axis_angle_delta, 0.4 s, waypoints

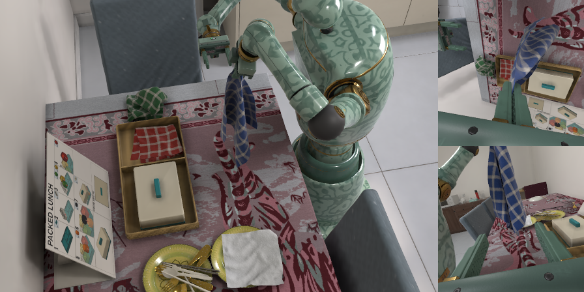R 428 -137 262, 0 100 1, 100 0 1, 70. L 423 131 470, 22 -31 -92, 20 94 -27, 2. Base. Camera 675 1277 1629, -10 -61 -79, -98 19 -1

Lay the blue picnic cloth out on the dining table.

right position: 0.0 0.0 0.0
left position: -0.1 -0.1 0.0; rotation: 0.00 0.00 1.00 13.0; gripper: 0.0
base: 0.0 0.0 0.0
